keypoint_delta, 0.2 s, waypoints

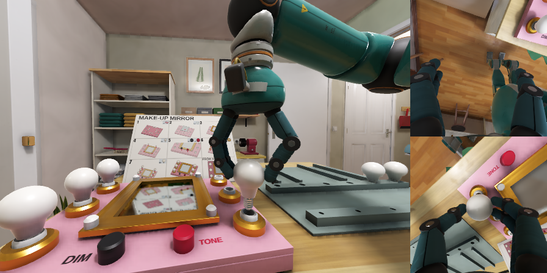R 68 57 210, -1 100 0, -88 -1 47, 40, tips 0 -29 145, 12 29 146, -12 29 146. L -358 -41 14, 0 100 0, 94 0 34, 126, tips 0 75 145, 12 -74 147, -12 -74 147. Base. Head -20 2. Camera 177, 0 3 100, 100 0 0

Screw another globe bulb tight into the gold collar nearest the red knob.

R500501501489499505515501491t500512497i500490498m500492498 B500500500
